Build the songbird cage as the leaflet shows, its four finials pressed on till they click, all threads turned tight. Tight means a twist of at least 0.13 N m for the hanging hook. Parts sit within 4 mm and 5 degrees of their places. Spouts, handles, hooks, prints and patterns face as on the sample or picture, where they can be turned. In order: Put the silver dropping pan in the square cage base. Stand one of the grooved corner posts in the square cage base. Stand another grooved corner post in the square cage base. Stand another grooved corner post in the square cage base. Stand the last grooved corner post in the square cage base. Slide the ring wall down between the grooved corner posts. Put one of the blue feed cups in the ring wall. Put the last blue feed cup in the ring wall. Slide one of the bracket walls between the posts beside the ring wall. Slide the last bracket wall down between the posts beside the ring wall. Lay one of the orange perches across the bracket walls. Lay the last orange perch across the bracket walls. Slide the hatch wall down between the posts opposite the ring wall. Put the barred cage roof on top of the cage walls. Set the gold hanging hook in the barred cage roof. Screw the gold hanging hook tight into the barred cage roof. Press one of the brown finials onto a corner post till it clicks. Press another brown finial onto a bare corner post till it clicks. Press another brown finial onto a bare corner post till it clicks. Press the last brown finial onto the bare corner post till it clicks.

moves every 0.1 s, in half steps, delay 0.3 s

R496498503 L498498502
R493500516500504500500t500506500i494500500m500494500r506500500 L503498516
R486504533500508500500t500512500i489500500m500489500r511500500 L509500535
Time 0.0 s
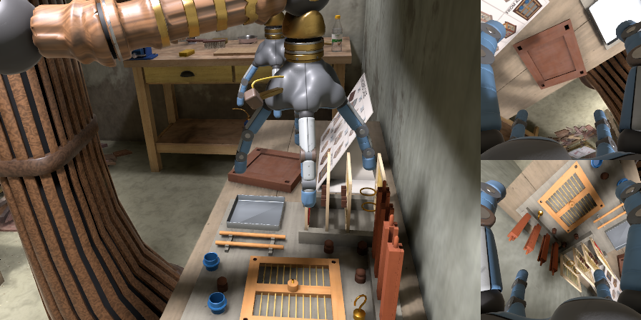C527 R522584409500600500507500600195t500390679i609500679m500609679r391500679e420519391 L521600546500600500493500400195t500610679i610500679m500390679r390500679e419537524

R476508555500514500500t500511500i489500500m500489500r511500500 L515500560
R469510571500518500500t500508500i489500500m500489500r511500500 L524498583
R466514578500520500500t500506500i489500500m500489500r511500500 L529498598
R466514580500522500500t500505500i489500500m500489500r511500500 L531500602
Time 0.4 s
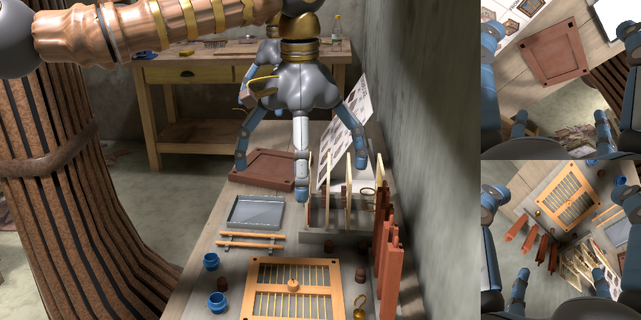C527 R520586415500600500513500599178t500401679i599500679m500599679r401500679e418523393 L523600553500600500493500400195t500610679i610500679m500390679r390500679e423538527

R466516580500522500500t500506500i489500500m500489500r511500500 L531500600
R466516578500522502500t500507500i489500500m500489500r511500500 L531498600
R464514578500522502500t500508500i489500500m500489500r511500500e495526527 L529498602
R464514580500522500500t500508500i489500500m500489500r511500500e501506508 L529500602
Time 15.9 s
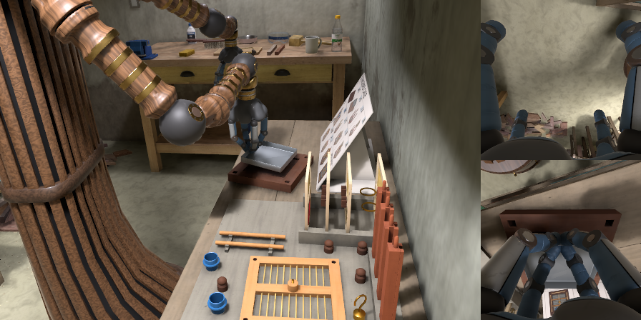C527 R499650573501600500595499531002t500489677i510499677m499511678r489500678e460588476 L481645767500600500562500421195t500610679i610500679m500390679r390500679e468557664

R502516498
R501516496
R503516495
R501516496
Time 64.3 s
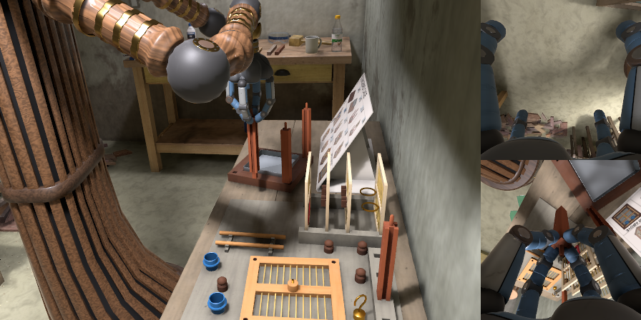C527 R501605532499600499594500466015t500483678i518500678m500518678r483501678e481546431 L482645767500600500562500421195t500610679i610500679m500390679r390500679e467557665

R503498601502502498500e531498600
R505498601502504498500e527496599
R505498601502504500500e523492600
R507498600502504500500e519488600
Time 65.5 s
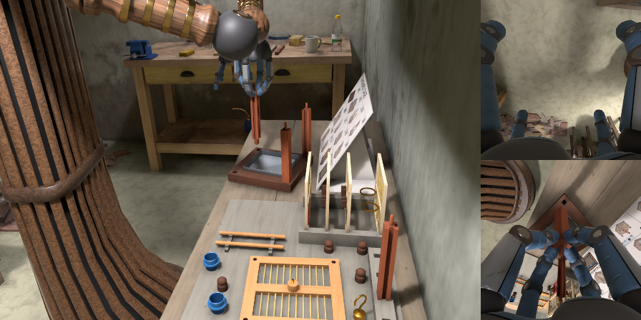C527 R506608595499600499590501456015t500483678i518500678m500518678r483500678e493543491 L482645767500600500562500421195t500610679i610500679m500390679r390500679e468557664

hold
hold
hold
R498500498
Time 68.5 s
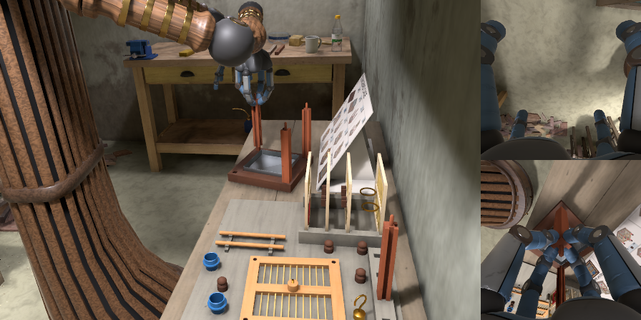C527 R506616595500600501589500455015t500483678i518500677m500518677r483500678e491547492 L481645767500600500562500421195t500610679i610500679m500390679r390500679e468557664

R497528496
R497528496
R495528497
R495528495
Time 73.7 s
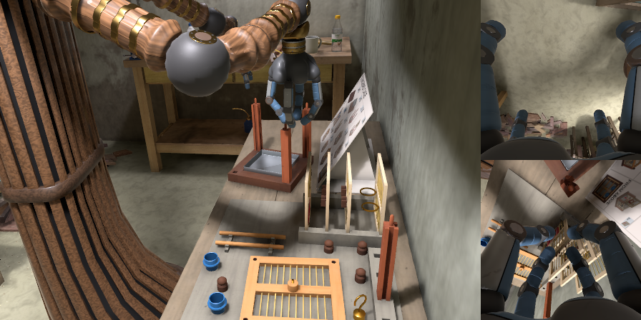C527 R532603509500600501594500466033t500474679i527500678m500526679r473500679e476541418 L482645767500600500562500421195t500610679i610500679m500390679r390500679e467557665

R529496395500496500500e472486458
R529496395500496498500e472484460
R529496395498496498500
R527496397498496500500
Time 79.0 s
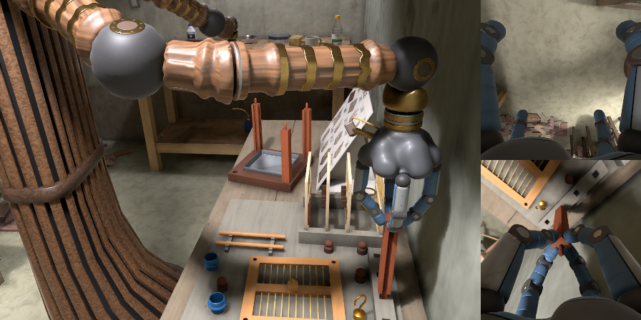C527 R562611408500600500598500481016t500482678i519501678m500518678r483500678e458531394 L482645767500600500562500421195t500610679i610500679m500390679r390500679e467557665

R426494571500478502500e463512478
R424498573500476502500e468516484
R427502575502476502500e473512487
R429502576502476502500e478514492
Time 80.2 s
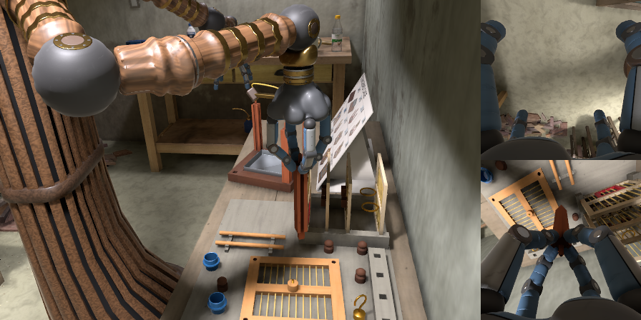C527 R523605454501600499596499527016t500482678i519500678m500517678r483500678e443536385 L481645767500600500562500421195t500610679i610500679m500390679r390500679e467557665

R448500589500476502500e535510526
R450500591502476502500e541512533
R452498590502478502500e546510538
R454498590500478502500e551512543
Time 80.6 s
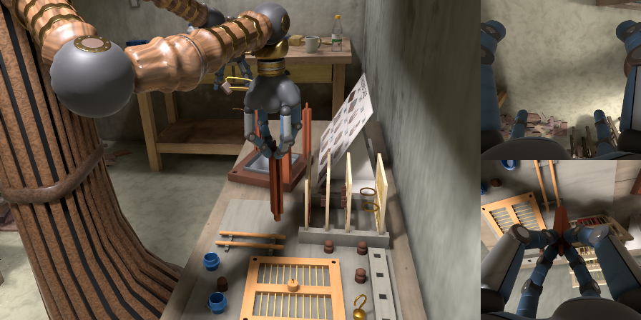C527 R510605476501600499589500546016t500482678i519500678m500517678r483500678e449537390 L481645767500600500562500421195t500610679i610500679m500390679r390500679e467557665

R456498592500476500500e557510552
R459498595502476500500e558510558
R461498597502476502500e561510564
R463498594500478502500e562510572
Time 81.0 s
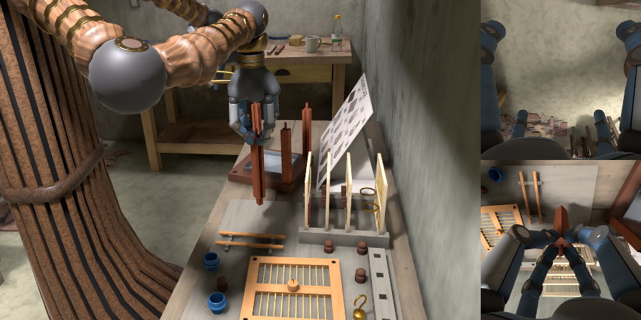C527 R501605494501600499581500559016t500482678i519500678m500517678r483500678e460539399 L482645767500600500562500421195t500610679i610500679m500390679r390500679e467557665

R467498596500478500500e561508578
R469498597502476500500e558506583
R469498597502476500500e555506587
R471498597502478500500m499459468r542500466e552504592
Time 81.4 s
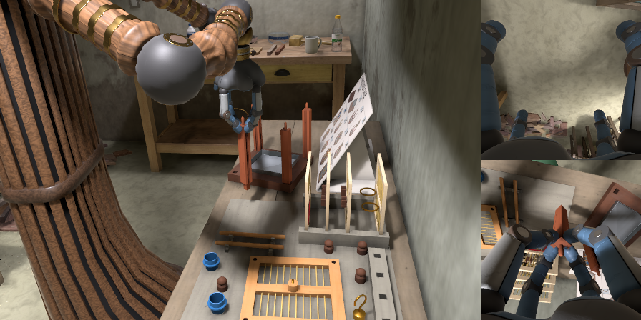C527 R493605518500600499567501574016t500482678i519500678m500517678r483500678e473541414 L482645767500600500562500421195t500610679i610500679m500390679r390500679e467557665

R474498599502478500500
R478500598502478500500
R480508589502480500500
R483516574502482500500
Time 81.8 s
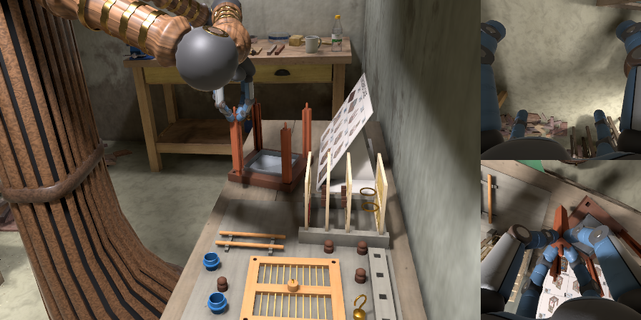C527 R488605538500600499556501583016t500482678i519500678m500517678r483500678e485542434 L482645767500600500562500421195t500610679i610500679m500390679r390500679e467557665

R490526543e510506545
R495528515502496500500
R498518500
R497506496
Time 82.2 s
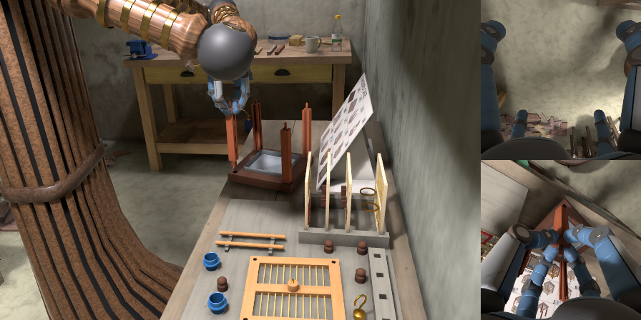C527 R485608554500600499545501589016t500482678i519500678m499517678r483500678e490543450 L482645767500600500562500421195t500610679i610500679m500390679r390500679e467557664

hold
hold
hold
R497502496500496498500
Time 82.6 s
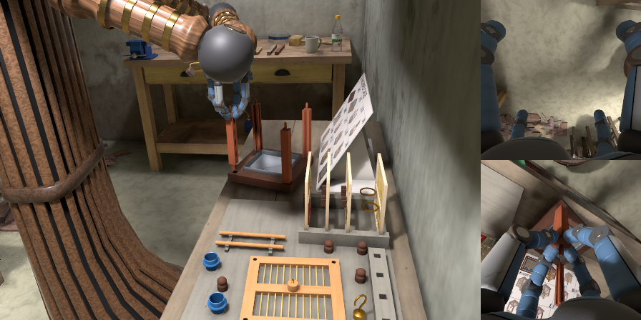C527 R485611554500600500544500590016t500482678i519500678m499517678r483500678e489544450 L482645767500600500562500421195t500610679i610500679m500390679r390500679e467557664

R495506497501494496500
R495508497
R497508496500498500500
R500510498
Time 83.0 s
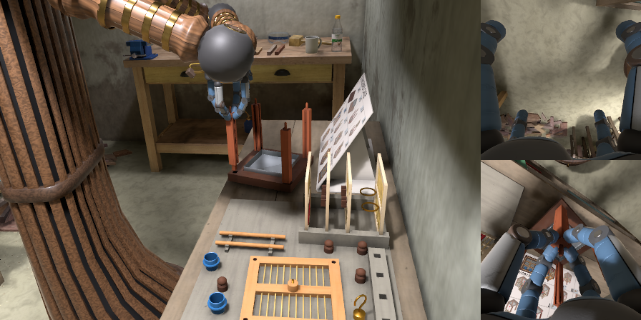C527 R485612554502600500542499591016t500482678i519500678m499517678r483500678e489544450 L482645767500600500562500421195t500610679i610500679m500390679r390500679e467557664

R498510498
R496510499
R498510498
R497514496
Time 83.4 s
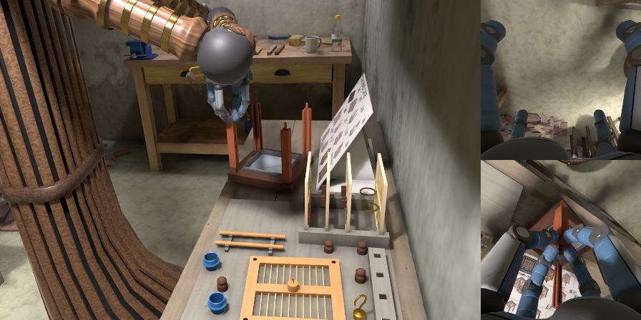C527 R485614554501600500541500591016t500482678i519500678m499517678r483500678e489545450 L482645767500600500562500421195t500610679i610500679m500390679r390500679e467557664

R497518496
R500498498
R498496498i460500468m501458466r542500465
hold
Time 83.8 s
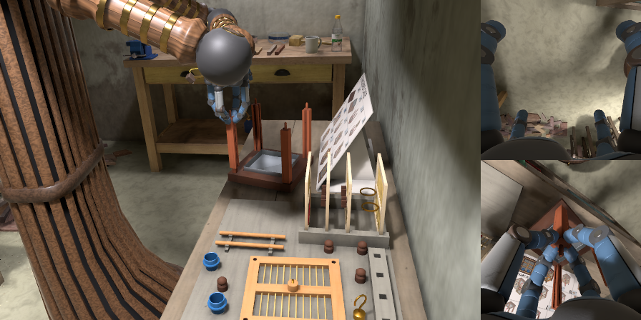C527 R485615554502600500541499591015t500482678i518500677m499517678r483500678e488546450 L481645767500600500562500421195t500610679i610500679m500390679r390500679e467557664

hold
hold
hold
hold
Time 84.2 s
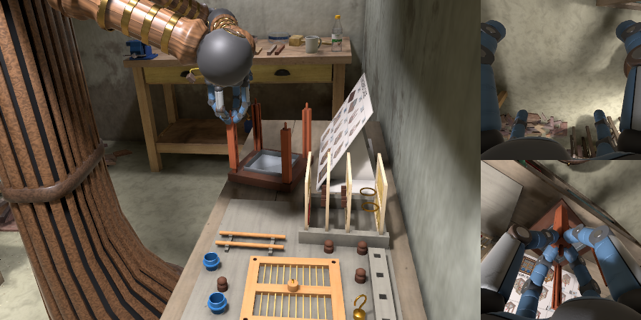C527 R485615554501600500541500591015t500482678i519501678m499517678r483500678e489546450 L482645767500600500562500421195t500610679i610500679m500390679r390500679e467557664

R497500496
R497506496
R498510498
R498514498
R498518498
R499522496
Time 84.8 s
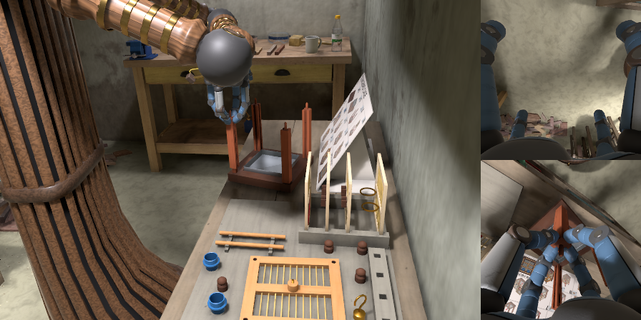C527 R485615554502600500541499591015t500482678i519501677m500517678r483500678e488546450 L481645767500600500562500421195t500610679i610500679m500390679r390500679e467557664

R499524496
R497526496
R497528496
R497528496
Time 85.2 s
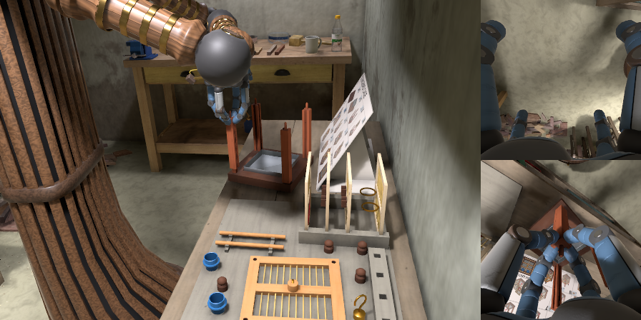C527 R485616554502600500541499591015t500482677i518501677m500517678r483500678e488547450 L481645767500600500562500421195t500610679i610500679m500390679r390500679e467557665

R497528496
R497528496
R497530496
R497530496
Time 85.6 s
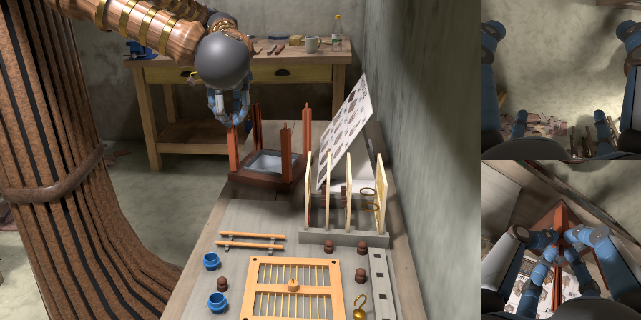C527 R485618554502600500541499591015t500482677i518501677m500517678r483500678e488548450 L481645767500600500562500421195t500610679i610500679m500390679r390500679e467557665

R497528496
R495530497
R495534497
R500498498500500500500
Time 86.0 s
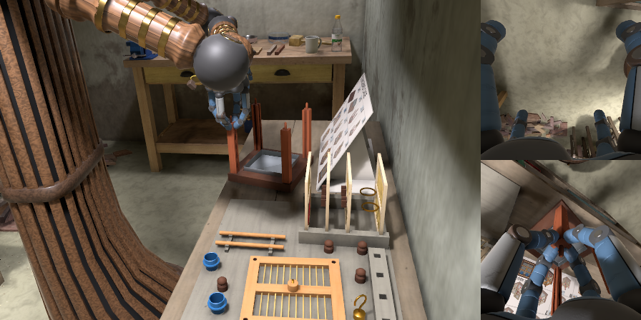C527 R485620554502600500541499591015t500482677i518501677m500517677r483500678e487548450 L481645767500600500562500421195t500610679i610500679m500390679r390500679e467557665

R497496496
R498500498
hold
hold
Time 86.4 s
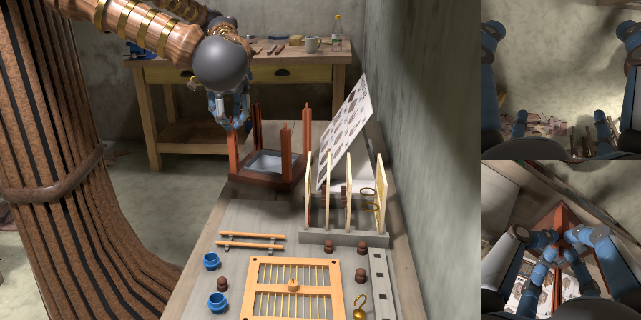C527 R485620554502600500541499591015t500482678i518501677m500517677r483499678e487549450 L482646767500600500562500421195t500610679i610500679m500390679r390500679e467557665

hold
R493498497t500525483i465499475m500463473r537501473
R493500497t500511494i484500492m500483491r517500491
R493500497t500499500i499500500m500499500r501500500
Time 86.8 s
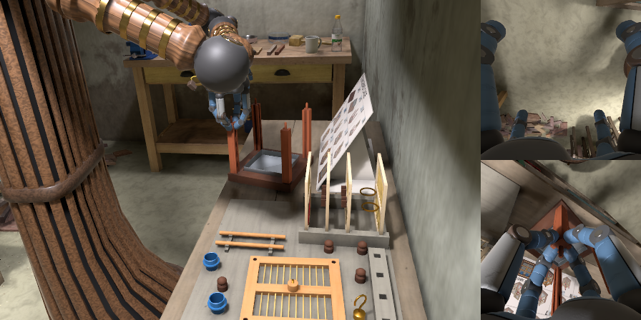C527 R485620554502600500541499591015t500482678i518501677m500517677r483499678e487549450 L481645767500600500562500421195t500610679i610500679m500390679r390500679e467557664

R495500497t500499500i501500500m500501500r499500500
Rt500499499i501500499m500501499r499500499
R497498496t500499499i501500499m500501499r499500499
R500478498t500496499i504500499m500504499r496500499
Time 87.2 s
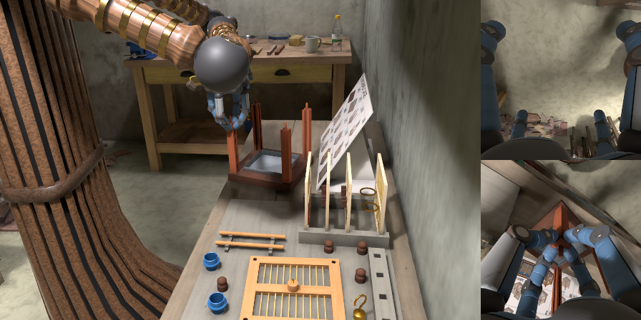C527 R484620554502600500541499591020t500479679i520501678m499519679r481499679e487549450 L481645767500600500562500421195t500610679i610500679m500390679r390500679e467557664

R502454498t500495501i506500501m501506500r493501500
R510436490500502500500t500496501i506500501
R525432479500504500500i503500502r496501501e514462487
R551454458500508500500m500502501e504466469
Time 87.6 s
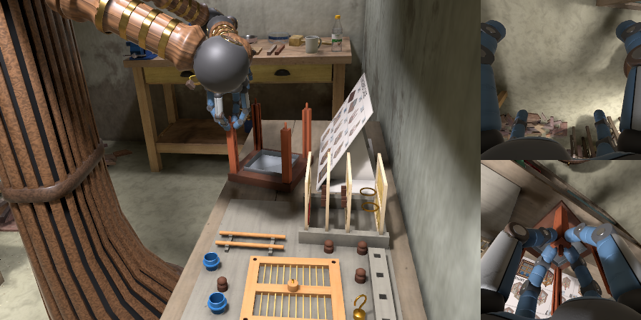C527 R485615554502600500541499591027t500476678i524501677m499523678r477499678e488547449 L482645767500600500562500421195t500610679i610500679m500390679r390500679e467557664

R572484440500512500500t500499500e490480449
R582500428500514502500i499499500e483490442
R582502428500514502500e484488448
R582500430500516500500e485486454
